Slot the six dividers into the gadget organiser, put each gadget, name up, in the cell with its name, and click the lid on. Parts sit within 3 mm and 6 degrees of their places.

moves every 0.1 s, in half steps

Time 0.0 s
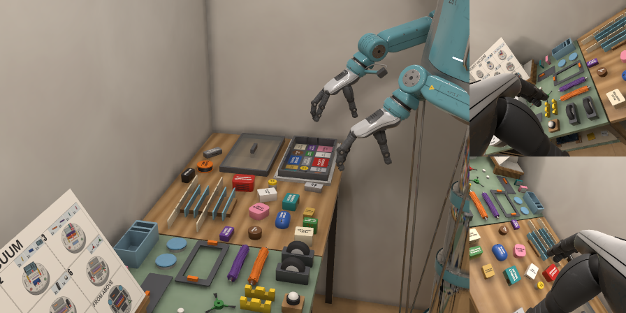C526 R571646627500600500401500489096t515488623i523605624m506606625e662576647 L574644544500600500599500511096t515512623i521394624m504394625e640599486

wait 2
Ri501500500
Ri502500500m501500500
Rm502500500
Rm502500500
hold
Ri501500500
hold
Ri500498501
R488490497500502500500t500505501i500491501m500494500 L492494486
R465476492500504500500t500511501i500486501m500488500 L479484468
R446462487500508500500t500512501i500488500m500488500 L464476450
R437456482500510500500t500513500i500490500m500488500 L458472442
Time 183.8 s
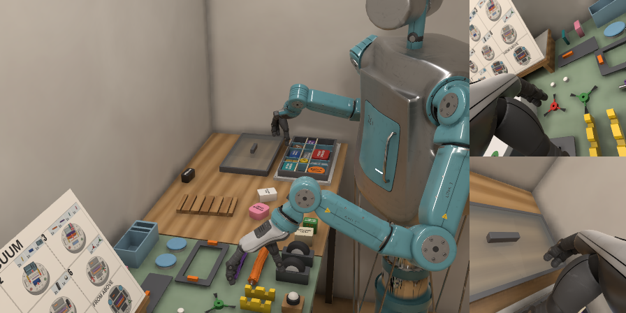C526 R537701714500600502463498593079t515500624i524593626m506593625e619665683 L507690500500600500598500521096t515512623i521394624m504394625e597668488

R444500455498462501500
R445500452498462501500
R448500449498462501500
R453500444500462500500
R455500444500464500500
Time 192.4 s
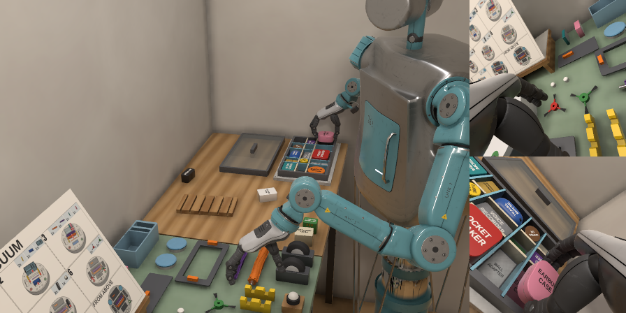C526 R582706728502600508404499526054t515511624i524580625m506580625e653649669 L507690500500600500598500521096t515512623i521394624m504394625e597668488

R497514497
R497514499
R500514500
R500512500
hold
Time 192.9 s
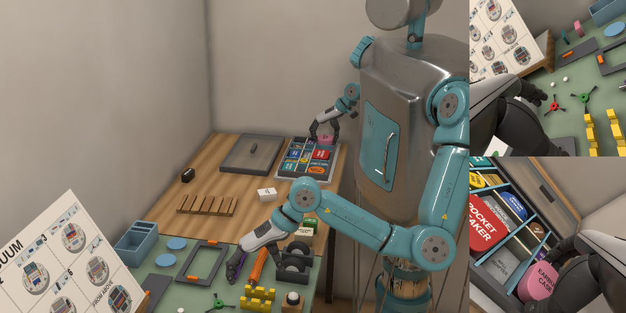C526 R582709728502599510403499526054t515511624i524580625m506580625e652651667 L507690500500600500598500521096t515512623i521394624m504394625e597668488

hold
hold
Rt500506500i500497500m500497500
Rt500499500i500499500m500499500
Ri500501500m500501500
Rt500499500i500502500m500502500
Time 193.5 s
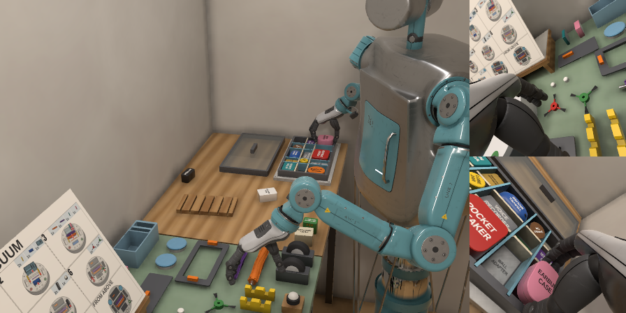C526 R582709728502599510403499526057t515508624i524581626m506581625e652651667 L507690500500600500598500521096t515512623i521394624m504394625e597668488

Rt500499500i500503500m500503500
Rt500498500i500503500m500503500
Rt500492500i500509500m500509500
Rt500492500i500511500m500510500
Ri500508500m500508500
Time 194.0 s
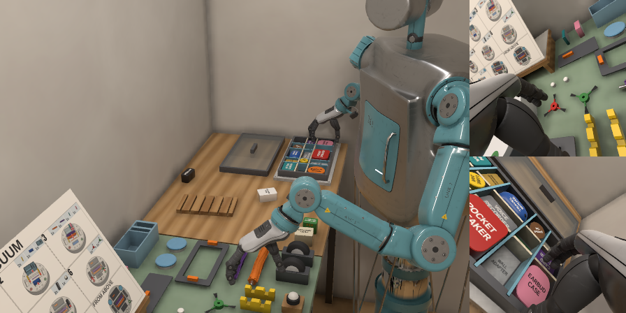C526 R581709728502599510403499526075t515501624i524592626m506591626e652651667 L507690500500600500598500521096t515512623i521394624m504394625e597668488

hold
hold
hold
R495488498500498500500
R486464493
R469456481500496500500
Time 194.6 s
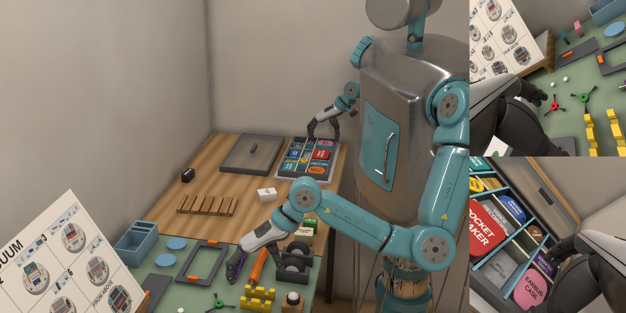C526 R580706727502599510403499525078t515500624i524593626m506593625e653650668 L507690500500600500598500521096t515512623i521394624m504394625e597668488

R446466467498492501500
R427482454496490502500
R415494444496488500500
R412500437497488499500e459534516
R412500432498488501500e453538513
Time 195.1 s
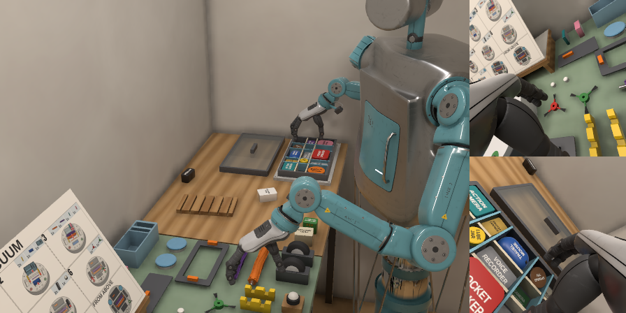C526 R561701715501600508401500516078t515500624i524593626m506593625e646654673 L507690500500600500598500521096t515512623i521394624m504394625e597668488

R417500428496488502500e452536511
R422500424496486500500e452534511
R426500419496486500500
R431498415498488501500
R437500410498488501500
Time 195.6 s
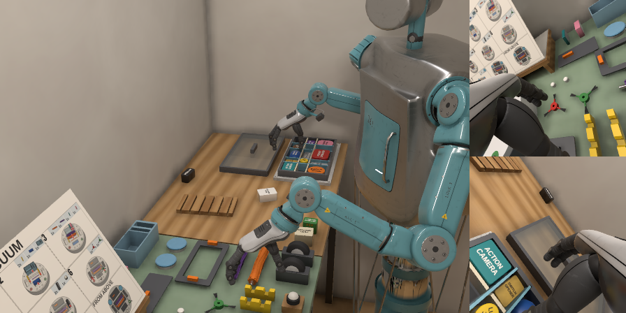C526 R541701694500600506400500505078t515500624i524593626m506593625e634663675 L507690500500600500598500521096t515512623i521394624m504394625e597668488

R443500407496486500500
R447500403496486500500
R453500401496488500500
R458500398496488500500
R466498397496488500500e456530465
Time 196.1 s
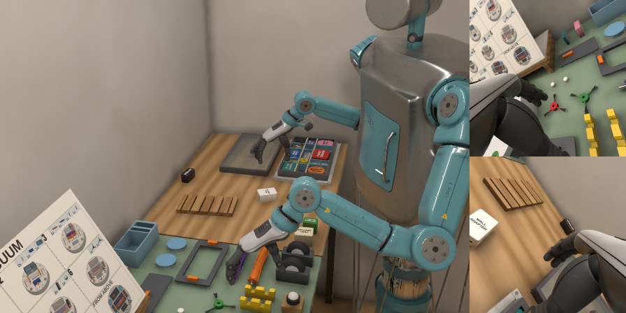C526 R527702668500600503400500493078t515500624i524593626m506593625e620671671 L507690500500600500598500521096t515512623i521394624m504394625e597668488

R472500394496488500500
R476500394496486502500
R480502403497488499500
R485506419497490499500e471512485
R491518441e483504501
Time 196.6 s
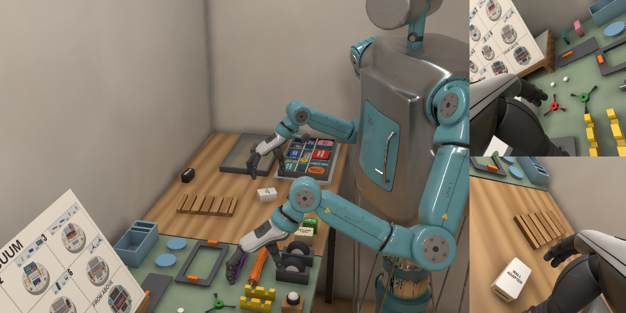C526 R521702642500600501401501483078t515500624i524593626m506593625e611677662 L507690500500600500598500521096t515512623i521394624m504394625e597668488

R495530465498496501500
R499528483
R501516493
hold
hold
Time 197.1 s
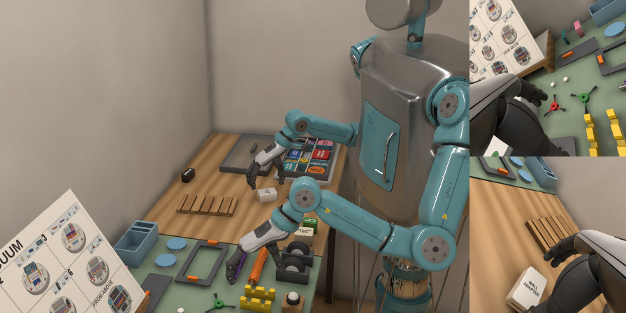C526 R521707637500600500402500481078t515500624i524593626m506593625e611677662 L507690500500600500598500521096t515512623i521394624m504394625e597668488

hold
R500514500t500506500i500496500m500495500
R500526500
R500532500m500495500
R500530500t500505500i500496500m500495500
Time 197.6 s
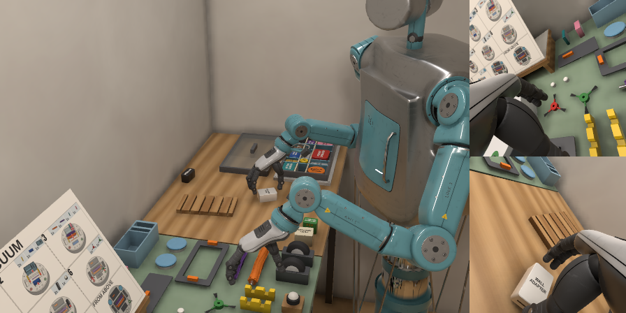C526 R521711637500600500402500481069t515505624i524590626m506588625e612677662 L507690500500600500598500521096t515512623i521394624m504394625e597668488

R500528500t500505500m500495500
R500522500t500505500i500496500m500495500
R498512501t500505500i500496500m500495500
Rt500505500i500496500m500495500
Rt500499500i500496500m500499500
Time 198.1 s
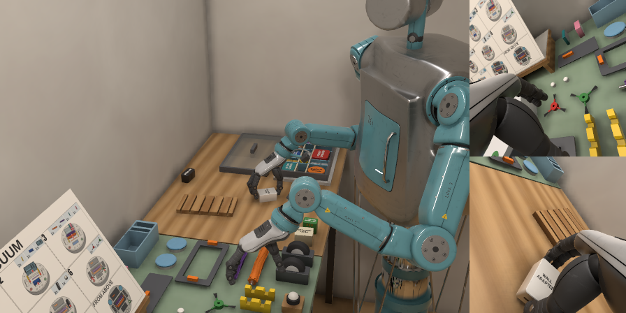C526 R520716637500600500402500481057t515511624i524583626m506582626e613677661 L507690500500600500598500521096t515512623i521394624m504394625e597668488

Rt500499500i500495500
hold
Rt500503500i500500499m500498500
Rt501508500i500499500m500497499
R500498500t501512500i499497500m500495499
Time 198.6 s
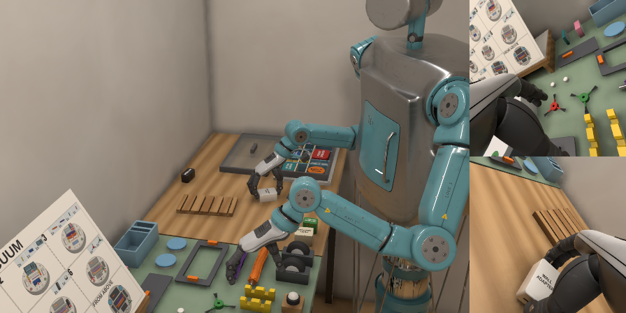C526 R520716637500600500402500481056t515511624i524582625m506581625e613677661 L507690500500600500598500521096t515512623i521394624m504394625e597668488

R500484500i499496500m500495499
R500468500t500511499i499494499m500493499
R502452504
R499444512500502500500
R496448539500506500500i500495500
